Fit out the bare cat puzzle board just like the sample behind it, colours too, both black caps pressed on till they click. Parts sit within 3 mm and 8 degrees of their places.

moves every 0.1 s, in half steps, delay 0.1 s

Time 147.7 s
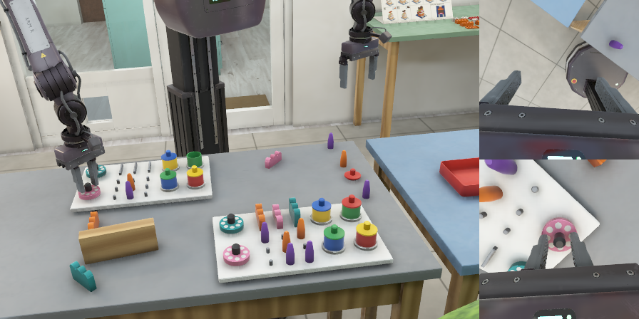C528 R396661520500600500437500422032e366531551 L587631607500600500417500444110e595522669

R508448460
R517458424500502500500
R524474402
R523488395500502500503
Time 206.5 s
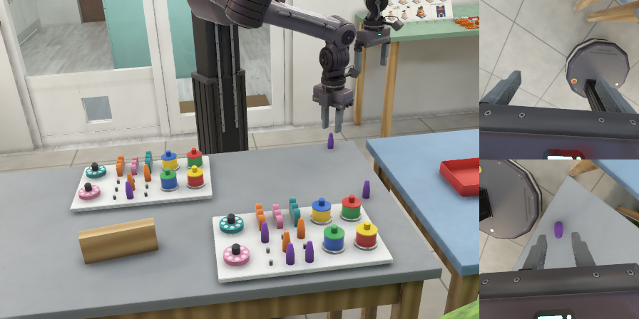C528 R563656579500600500568500427036e504556546 L604631639500600500418500443110e612521701

R495550501
R495558501
R497550501
R498528499
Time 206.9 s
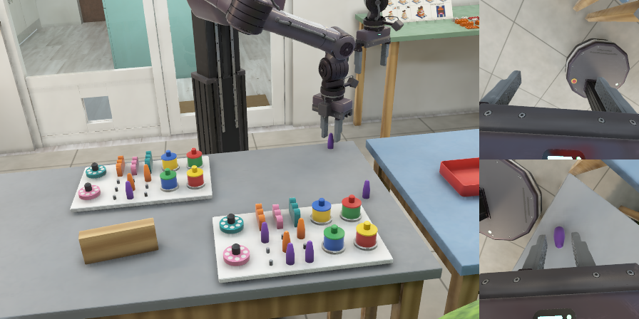C528 R563665579500600500568500427036e505561549 L604631639500600500418500443110e612521701

R497508501
hold
R497498501500500500464
hold
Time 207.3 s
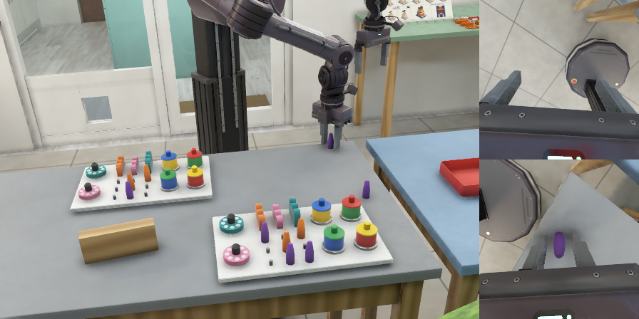C528 R563669579500600500568500427036e505563550 L604631639500600500418500443110e612521701

hold
hold
hold
hold
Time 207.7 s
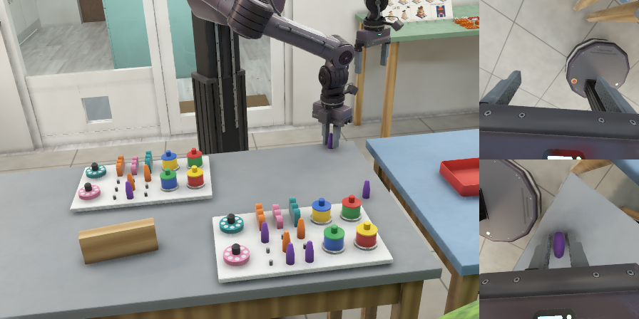C528 R563669579500600500568500427018e505563550 L604631639500600500418500443110e612521701

hold
hold
R496474500
R491446499
R472428492
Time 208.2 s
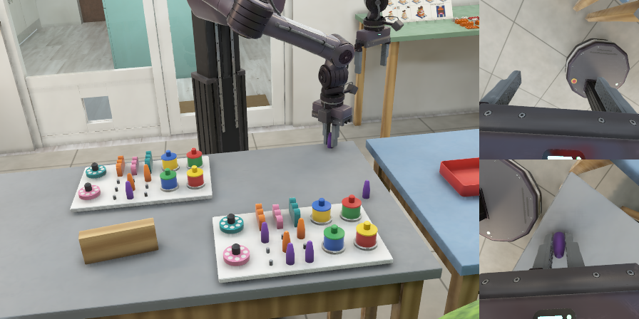C528 R563667579500600500568500427017e505562549 L604631639500600500418500443110e612521701

R446424484e462454451
R423436477
R409456473
R401474471
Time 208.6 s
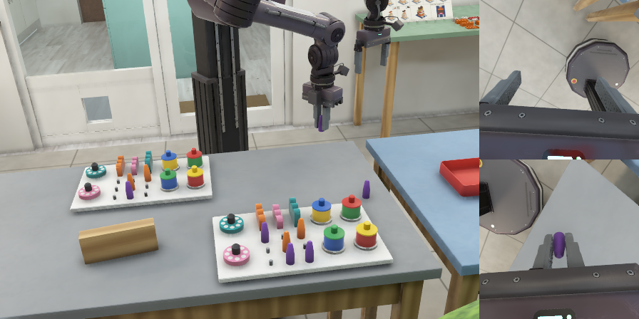C528 R553652576500600500569499427017e496554539 L604631639500600500418500443110e612521701

R396486471
R394494471e409484464
R396498471e405486471
R396500471e401486478
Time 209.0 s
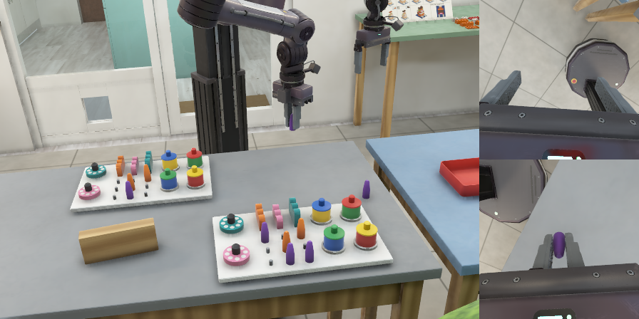C528 R530648569500600500568500427017e476550529 L604631639500600500418500443110e612521701

R396500471e397484485
R396498471
R395498469
R395500469
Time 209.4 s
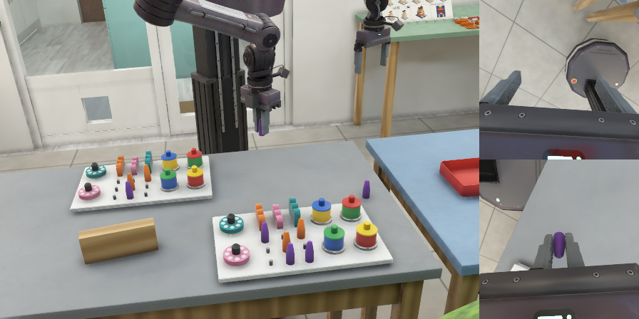C528 R508648563500600500569500427017e452547526 L604631639500600500418500443110e612521701

R396500471
R398500472
R396500471
R399500470
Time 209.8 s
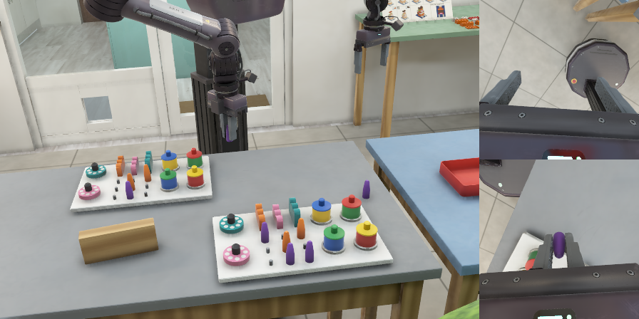C528 R485648556500600500569500427017e424544533 L604631639500600500418500443110e612521701

R396500471
R395500469
R396500471
R396500471
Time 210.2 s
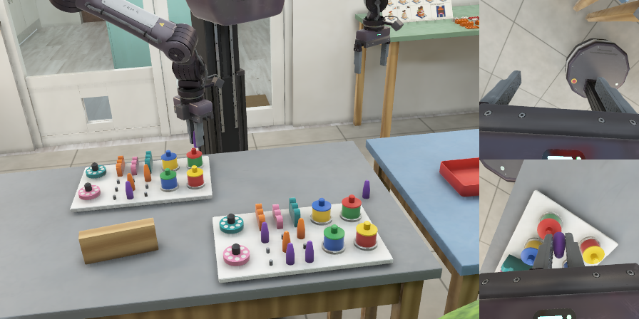C528 R463648549500600500568500427017e399541552 L604631639500600500418500443110e612521701

R396500471
R397500469
R398502472
R399506470e478494559
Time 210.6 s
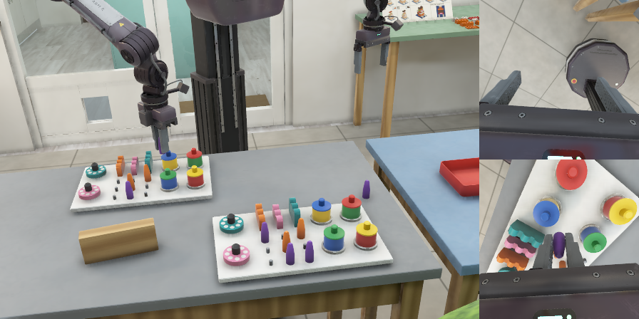C528 R440648542500600500568500427017e386537572 L604631639500600500418500443110e612521701

R401512471
R406526474
R416540477
R448548485
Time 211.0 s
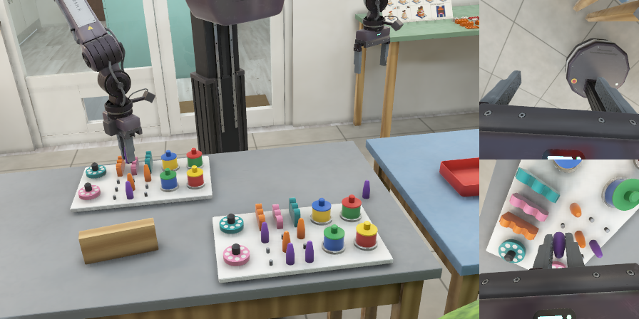C528 R418652536500600500568500427017e383536582 L604631639500600500418500443110e612521701

R481546493
R497528501
hold
hold
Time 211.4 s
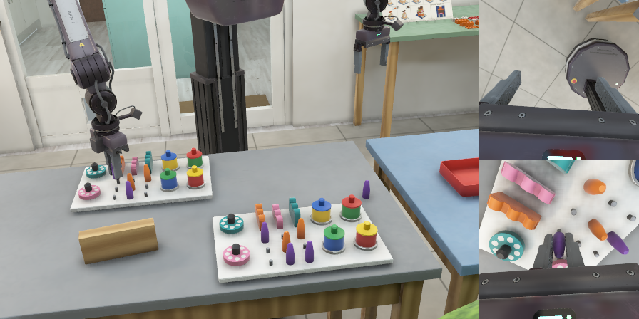C528 R412661533500600500569500427017e385536576 L604631638500600500418500443110e612521701

hold
hold
hold
R502500501
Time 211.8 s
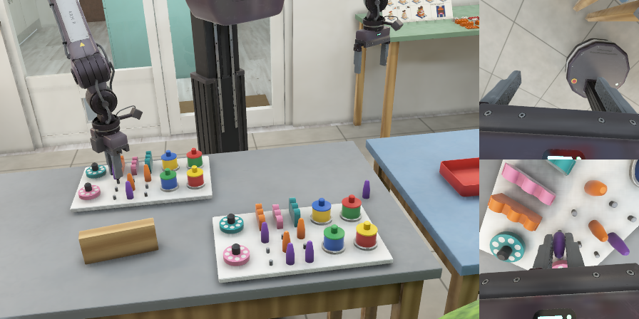C528 R412661534500600500568500427017e384536577 L604631639500600500418500443110e612521701

R503500502
hold
hold
hold
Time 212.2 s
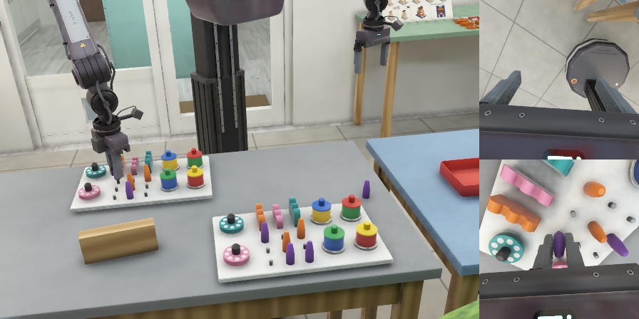C528 R412661534500600500568500427017e385536576 L604631639500600500418500443110e612521701

hold
R500500500
R500504500
R499506502
R499508502
R499508502
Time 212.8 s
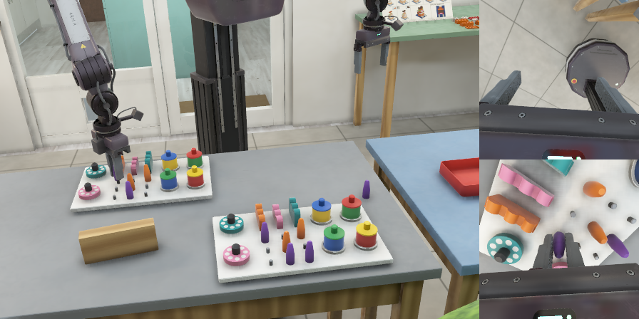C528 R412662534500600500568500427017e385537575 L604631639500600500418500443110e612521701

R500508500
R502508501
R501508503e508496486
R499508502e508494484
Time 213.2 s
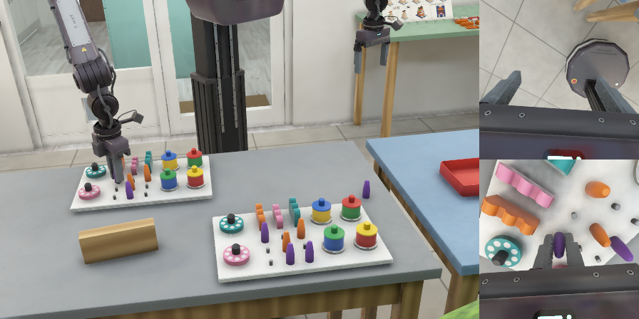C528 R412664534500600500568500427017e386537574 L604631639500600500418500443110e612521701

R499506502e505496487
hold
hold
hold
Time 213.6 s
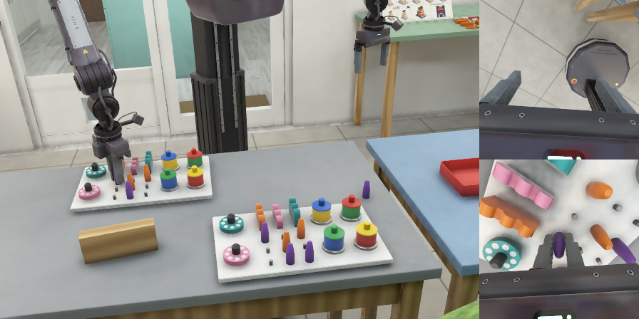C528 R412665534500600500568500427017e386536571 L604631639500600500418500443110e612521701

R499500502
hold
hold
hold
hold
hold
hold
hold
R499498502500500500513
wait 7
